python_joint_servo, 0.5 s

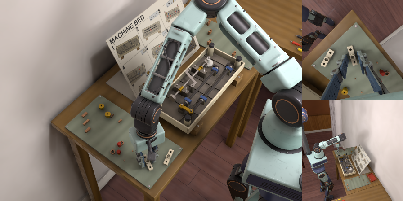R joints 29 64 64 122 -79 56 125, 403 152 29, 0 0 -100, 66 75 0, 29. Torso joints 442. Base. Camera 160 663 1093, 25 -56 -79, -92 -40 -1
arm.servo_j([0.507, 1.121, 1.115, 2.126, -1.380, 0.969, 2.173])
arm.gripper.move(0.029)
torso.move(0.442)
base.move(0.000, 0.000, 0.000)

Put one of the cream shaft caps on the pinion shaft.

arm.servo_j([0.504, 1.125, 1.108, 2.126, -1.387, 0.964, 2.177])
arm.gripper.move(0.000)
